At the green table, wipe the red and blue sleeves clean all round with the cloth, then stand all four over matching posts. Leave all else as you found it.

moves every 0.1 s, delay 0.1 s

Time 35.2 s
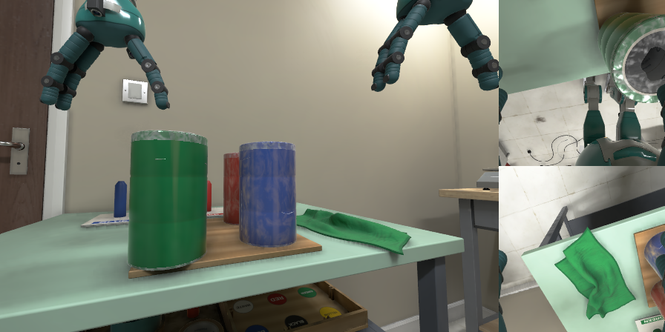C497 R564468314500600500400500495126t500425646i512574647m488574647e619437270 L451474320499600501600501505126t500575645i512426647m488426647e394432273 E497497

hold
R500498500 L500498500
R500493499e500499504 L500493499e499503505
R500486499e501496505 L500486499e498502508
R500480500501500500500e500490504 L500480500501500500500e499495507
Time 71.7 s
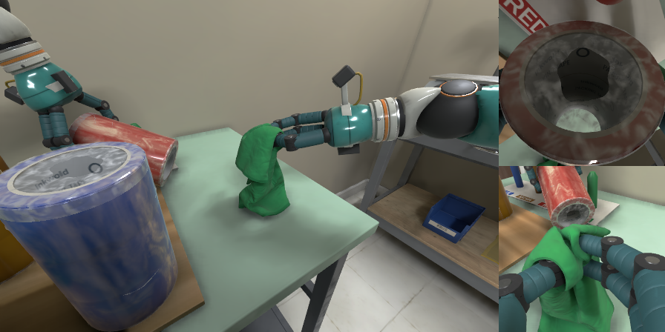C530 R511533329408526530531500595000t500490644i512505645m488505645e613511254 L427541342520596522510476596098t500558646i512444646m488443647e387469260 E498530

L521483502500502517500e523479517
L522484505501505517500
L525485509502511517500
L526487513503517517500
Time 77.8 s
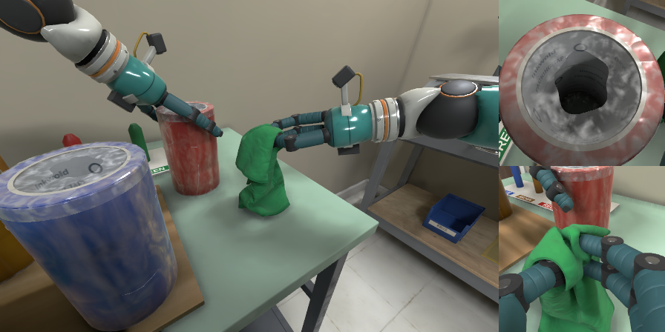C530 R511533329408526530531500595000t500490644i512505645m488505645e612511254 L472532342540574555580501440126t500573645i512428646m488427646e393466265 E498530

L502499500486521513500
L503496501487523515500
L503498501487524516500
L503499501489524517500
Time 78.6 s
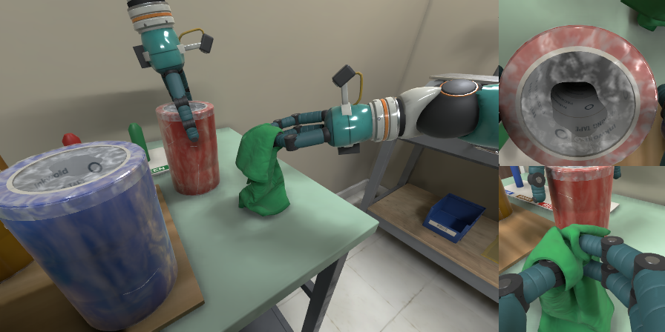C530 R511533329408526530531500595000t500490644i512505645m488505645e613511254 L473531342514599504527500404126t500573645i512428646m488428646e421462280 E498530

L500500501500520509500
L500499501500517505500t500495500i500505500m500505500
L500500500500511502500t500497500i500505500m500505500
L500501500500506500500t500497500i500505500m500505500
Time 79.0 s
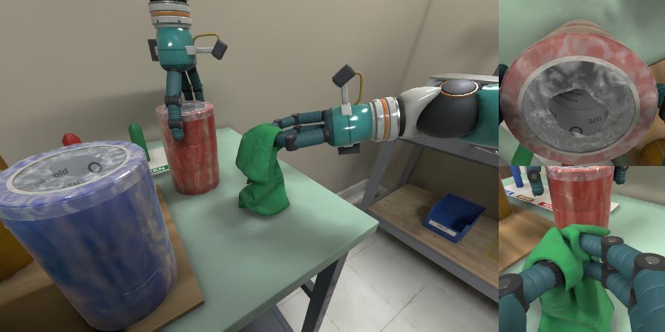C530 R511533329408526530531500595000t500490644i512505645m488505645e613511254 L473531342500600500496500400117t500568646i512434646m488433647e430461282 E498530

Li500505500m500505500
Lt500497500i500505500m500504500
L500500500500500500500t500497500i500505500m500504500
Lt500497500i500505500m500505500
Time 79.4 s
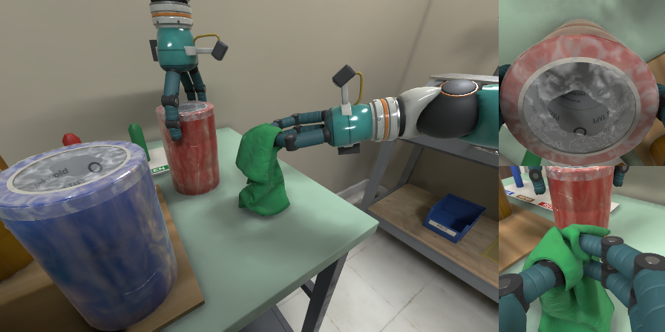C530 R511533329408526530531500595000t500490644i512505645m488505645e613511254 L473531342500600500491500400108t500564646i512439647m488439647e430462282 E498530

Lt500497500i500501500m500499500
Lt500497500
Lt500496500m500498500
Lt500493501i500508501m500508501
Lt500480501i500518501m500519501
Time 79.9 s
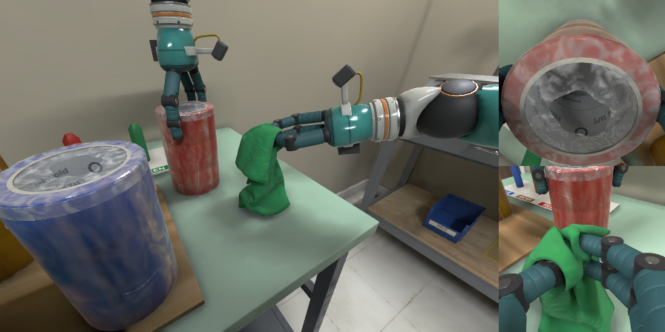C530 R511533329408526530531500595000t500490644i512505645m488505645e613511254 L473531342500600500490500400101t500559646i512442646m488440647e430462282 E498530

Lt500467499i500528500m500528500
Lt500466498i500528499m500527500
Lt500465498i500529499m500528500
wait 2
R494505502497501501500
R488511504494502502500
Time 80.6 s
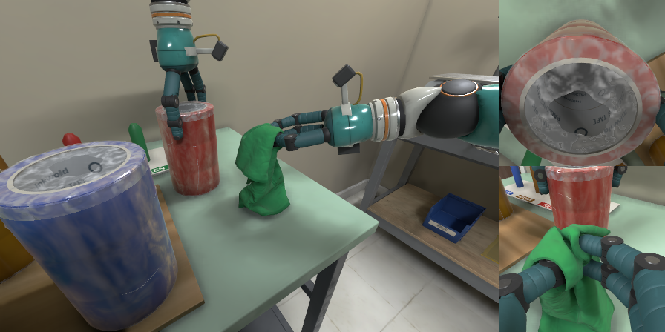C530 R511533330408526530531500595000t500490644i512505645m488505645e613511254 L473531342500600500490500400098t500558646i512444647m488442647e429462282 E498530

R479519507491502503500 L500501500
R472525510488503504500 L500502500
R469528511488504504500
R471526510490504504500
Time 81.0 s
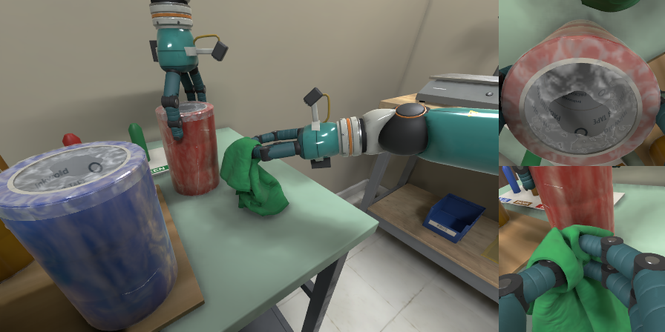C530 R501542333408526530534516592000t500490644i512505645m488505645e604515258 L473531342500600500491500400098t500558646i512444647m488442647e430462282 E498530

R475522508493502502500
R479517507
R484512507
R489508505
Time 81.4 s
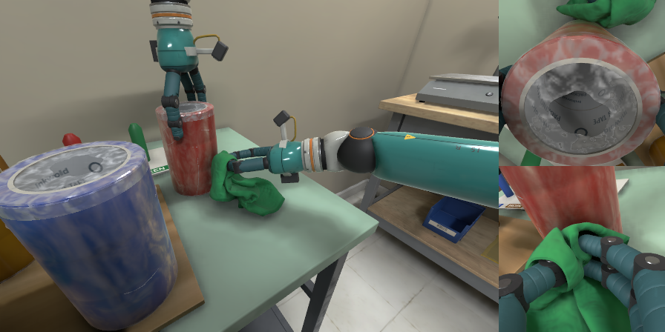C530 R490551336408526529536525590000t500490644i512505645m488505645e592521261 L473531342500600500491500400098t500558646i512444647m488442647e430462282 E498530

R493504503
R497502501 L500503500
hold
hold
hold
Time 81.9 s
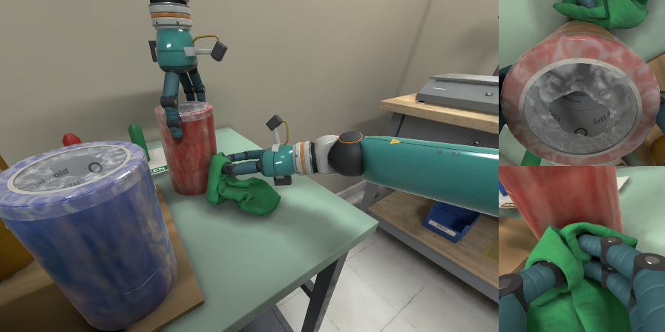C530 R488552337408526530536525590000t500490644i512505645m488505645e588522262 L472531342500600500491500400098t500558646i512444647m488442647e429462282 E498530

R498504500 L501502500500493500500
R498509500 L501502500500483500500
R499516499 L501502500499467500500
R499518499 L501502500499454500500
